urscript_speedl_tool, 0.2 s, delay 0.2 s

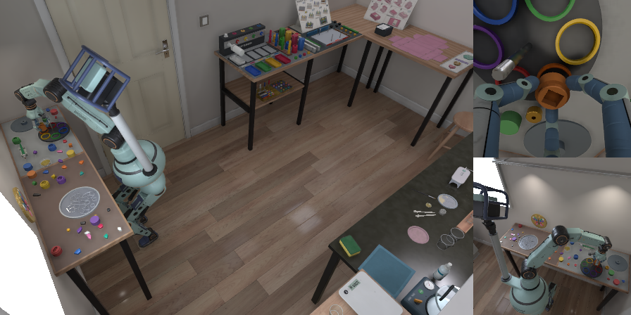R -1230 1358 1594, 0 100 0, -87 0 -50, 39, tips 0 -27 146, 24 14 146, -24 14 146. Base. Camera 1411, 1 71 70, 100 -1 0

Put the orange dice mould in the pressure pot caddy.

speedl(in_tool([0.009, 0.006, 0.011, 0.00, 0.00, -0.04]), a=5)
rq_move(211)
set_thumb([0.000, 0.000, 0.000])
set_index([0.000, 0.000, 0.000])
set_middle([0.000, 0.000, 0.000])
set_base([0.000, 0.000, 0.00])
